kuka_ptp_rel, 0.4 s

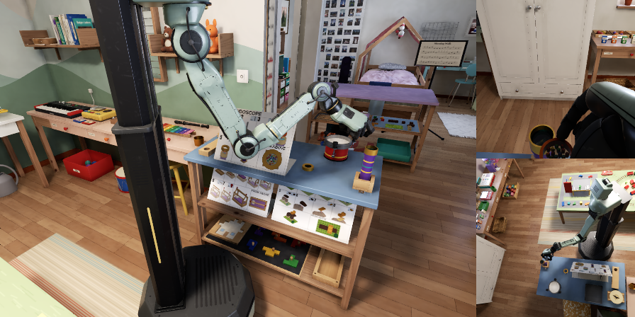R joints -2 20 111 -12 -85 62, 729 14 255, 41 36 -84, 62 -79 -4, 22, tips 22 27 129, 23 83 131, 8 54 76, -14 51 68. Torso joints 650. Base. Camera 109 -903 665, 12 88 -46, 99 -15 -2

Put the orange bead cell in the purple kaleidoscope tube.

PTP_REL {A1 5.21, A2 1.62, A3 -7.62, A4 3.32, A5 6.68, A6 -2.34}
GRIP(7.0)
